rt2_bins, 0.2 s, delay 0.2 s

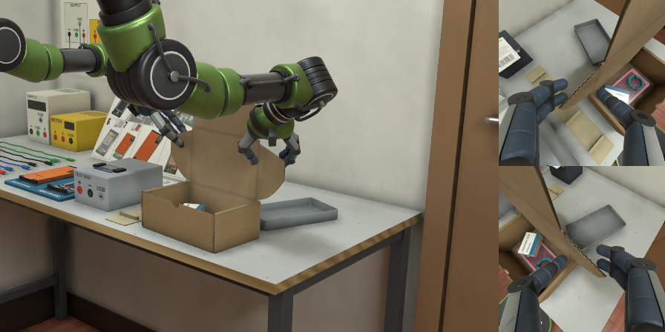R 637 -151 182, 52 41 -75, 67 -74 7, 42, tips 0 -30 145, 12 29 147, -12 29 147. L 650 124 182, 48 -45 -75, -74 -67 -7, 41, tips 0 30 146, 12 -29 147, -12 -29 147. Base. Camera -443 -980 494, 75 61 -24, 64 -77 3

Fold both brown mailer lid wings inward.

0 127 126 127 129 133 100 169 128 128 128 128 128 128 128 128 128 127 129 128 128 133 156 171 128 128 128 128 128 128 128 128 128 128 128 128
